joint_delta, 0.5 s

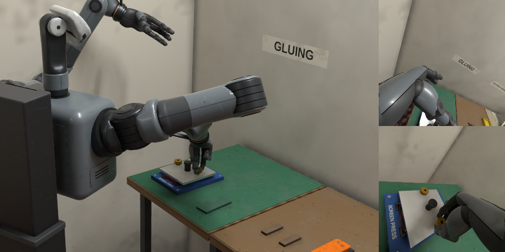R joints 101 86 -114 122 -117 38 -122, 493 -189 66, 0 -1 -100, 97 23 -1, 17, tips 17 29 123, 25 62 125, 6 65 124, -14 42 56. L joints 65 37 -8 103 81 -87 89, 580 21 477, -21 -90 -39, -95 10 29, 96, tips 17 13 122, 29 -106 123, 6 -107 125, -18 -107 121. Torso joints 633. Camera -1000 -973 866, 82 45 -36, 49 -87 3

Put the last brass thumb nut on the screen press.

R498462512513433586680485t503524491i499487496m500488495r500500500 L501500499498500500500500
